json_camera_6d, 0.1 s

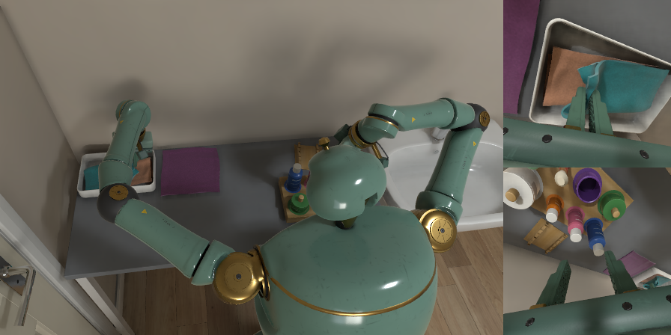R 220 -31 1026, -39 36 84, -56 63 -53, 48. L -378 -15 1167, -26 63 73, -93 5 -37, 7. Base. Camera 996, 6 -61 -79
{"right": {"position": [0.220, -0.031, 1.026], "rotation": [0.729, 0.683, 0.046, -0.560, 0.634, -0.533], "gripper": 0.048}, "left": {"position": [-0.378, -0.015, 1.167], "rotation": [0.265, 0.776, -0.572, -0.929, 0.047, -0.367], "gripper": 0.007}, "base": [0.000, 0.000, 0.000]}

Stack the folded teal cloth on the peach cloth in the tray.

{"right": {"position": [0.220, -0.031, 1.025], "rotation": [0.729, 0.683, 0.046, -0.560, 0.634, -0.533], "gripper": 0.048}, "left": {"position": [-0.370, -0.009, 1.178], "rotation": [0.266, 0.768, -0.583, -0.942, 0.079, -0.326], "gripper": 0.008}, "base": [0.000, 0.000, 0.000]}
